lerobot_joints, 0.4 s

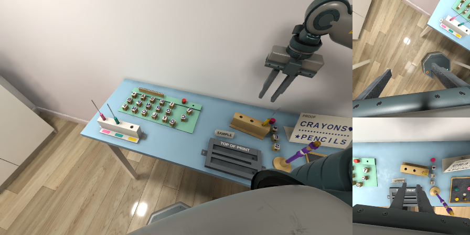R joints 94 91 -80 130 -81 100 -93, 373 -477 249, 0 1 -100, -73 -69 -1, 30. L joints 117 76 -85 116 -69 115 -135, 423 456 390, 0 0 -100, 0 -100 0, 128. Torso joints 824. Base. Camera 123 -26 634, 57 -21 -80, -35 -94 0
{"right_j1.pos": 94.1, "right_j2.pos": 90.6, "right_j3.pos": -79.7, "right_j4.pos": 130.3, "right_j5.pos": -80.5, "right_j6.pos": 100.5, "right_j7.pos": -92.9, "right_grip.pos": 24, "left_j1.pos": 117.4, "left_j2.pos": 76.2, "left_j3.pos": -84.8, "left_j4.pos": 116.2, "left_j5.pos": -68.6, "left_j6.pos": 115.0, "left_j7.pos": -134.9, "left_grip.pos": 100, "t1.pos": 824.4, "forward.pos": 0.0, "left.pos": 0.0, "turn_left.pos": 0.0}

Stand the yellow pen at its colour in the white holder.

{"right_j1.pos": 91.5, "right_j2.pos": 99.3, "right_j3.pos": -80.3, "right_j4.pos": 126.0, "right_j5.pos": -83.7, "right_j6.pos": 99.2, "right_j7.pos": -105.2, "right_grip.pos": 24, "left_j1.pos": 117.4, "left_j2.pos": 76.1, "left_j3.pos": -84.8, "left_j4.pos": 116.0, "left_j5.pos": -68.7, "left_j6.pos": 115.0, "left_j7.pos": -134.9, "left_grip.pos": 100, "t1.pos": 824.4, "forward.pos": 0.1, "left.pos": 0.1, "turn_left.pos": 0.0}
